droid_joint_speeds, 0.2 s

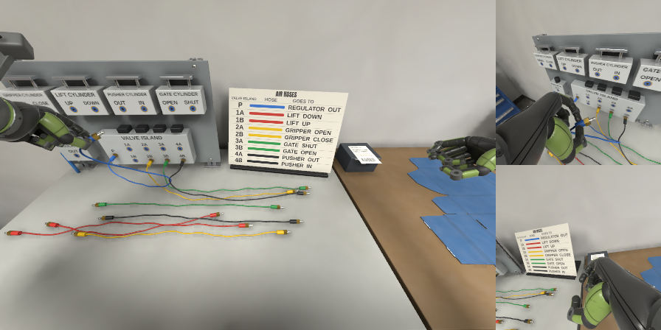R joints 122 102 -102 98 -55 62 -159, 408 -435 1081, 15 77 -62, 98 -18 1, 15, tips 17 26 106, 17 69 108, 6 43 74, -10 40 66, -22 39 59. L joints 102 80 -66 123 -106 92 -86, 442 345 1128, 35 -34 -87, -70 -72 0, 0, tips 18 -35 107, 21 -56 109, 7 -45 62, -10 -43 55, -22 -42 50. Torso joints 365. Base. Camera 105 -2 1344, 76 -1 -65, -2 -100 0

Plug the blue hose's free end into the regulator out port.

[0.00, 0.00, 0.00, 0.00, 0.00, 0.00, 0.00, 0.84, 0.000, 0.000, 0.000, 0.000, 0.000, 0.000, 0.000, 0.000, 0.000, 0.000, 0.000, 0.000, 0.000, 0.000, 0.000, -0.07, 0.24, 0.08, -0.53, -0.14, -0.07, -0.42, 1.00, -0.001, 0.005, 0.005, -0.001, -0.005, 0.005, 0.000, 0.000, 0.000, 0.000, 0.000, 0.000, 0.000, 0.000, 0.000, 0.000, 0.000, 0.000, 0.00]
